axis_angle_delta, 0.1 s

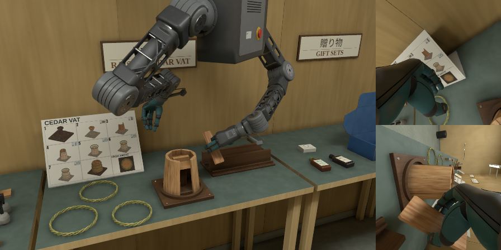R 58 -9 156, 72 -27 -64, 37 93 2, 47, tips 15 15 124, 24 78 126, 6 77 125, -10 42 57. L 277 144 260, -3 29 -96, -93 34 13, 28, tips 15 -25 125, 24 -68 126, 6 -68 125, -10 -40 66. Base. Camera -464 1096 692, 48 -81 -33, -86 -51 -1

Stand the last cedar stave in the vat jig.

right position: 2.5 -0.2 1.2; rotation: -0.53 -0.45 0.72 14.8; gripper: 3.3; thumb: 0.0 1.2 -0.1; index: -0.1 -0.6 -0.1; middle: 0.0 -0.6 -0.1; ring: 0.0 0.0 0.0
left position: -1.0 -1.0 -0.2; rotation: -0.13 -0.26 -0.96 14.7; gripper: 2.1; thumb: 0.0 -0.3 -0.1; index: 0.0 0.2 0.0; middle: 0.0 0.2 -0.1; ring: 0.0 0.0 0.0
base: 0.0 0.0 0.0
